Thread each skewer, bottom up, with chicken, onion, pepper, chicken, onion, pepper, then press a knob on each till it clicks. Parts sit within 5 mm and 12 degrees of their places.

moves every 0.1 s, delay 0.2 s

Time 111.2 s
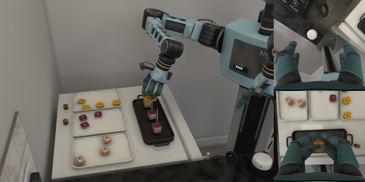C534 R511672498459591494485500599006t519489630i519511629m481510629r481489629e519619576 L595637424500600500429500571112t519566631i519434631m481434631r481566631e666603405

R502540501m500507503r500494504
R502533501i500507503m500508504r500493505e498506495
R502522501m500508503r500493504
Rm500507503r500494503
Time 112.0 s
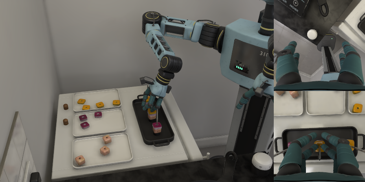C534 R511686498459591493485501599011t519486631i519513631m481512630r481488631e518622575 L595637424500600500429500571112t519566631i519434631m481434631r481566631e666603405

R500505501t500495500i500506500m500513502r500486502
R500502501t500483500i500518500m500528501r500471501
R500497501t500483500m500532500r500467500
R500485501m500531499r500475499
R499469502500501501500m500505499r500497499
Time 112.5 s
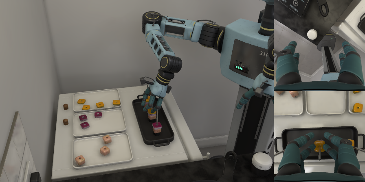C534 R511687498460591494485500599037t519473632i519526632m481531632r481468632e518622575 L595637424500600500429500571112t519566631i519434631m481434631r481566631e666603405

R491452506500503501500m500493500r500507500
R478445512500505500500m500490501r500509501
R457458520500507500500m500493500r500506500
R439481528500509500500
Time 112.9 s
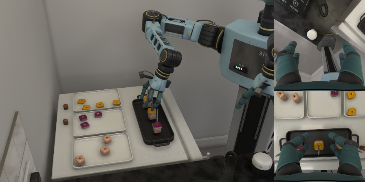C534 R508675499459591494487500599047t519468631i519531631m481535631r481465631e519620578 L595637424500600500429500571112t519566631i519434631m481434631r481566631e666603405

R427503533500510500500m500498500
R421516536500510500500e508509518
R420522537500511501500e505506511
R420524537501511501500
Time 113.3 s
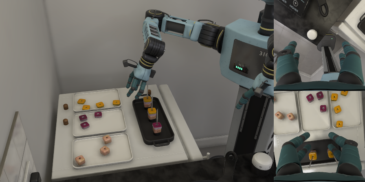C534 R488672508460592498497501600047t519468631i519531631m481532631r481468631e522622585 L595637424500600500429500571112t519566631i519434631m481434631r481566631e666603405

R420525537501511502500
R420525537501511502500
R420525537500510502500
R420525537500510502500
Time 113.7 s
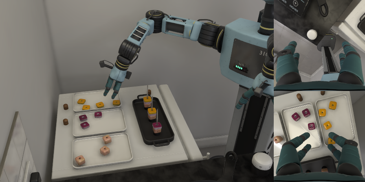C534 R463679520460592503509500600047t519468631i519531631m481532631r481468631e522623585 L595637424500600500429500571112t519566631i519434631m481434631r481566631e666603405

R422525536500509502500
R426526534500509502500
R439527528500507502500
R455527521500505502500
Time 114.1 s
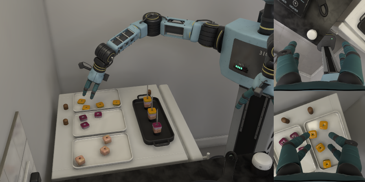C534 R438687531461592507519500598047t519468631i519531631m481532631r481468631e518625576 L595637424500600500429500571112t519566631i519434631m481434631r481566631e666603405

R473523513
R487517507
R496510503
R500505500
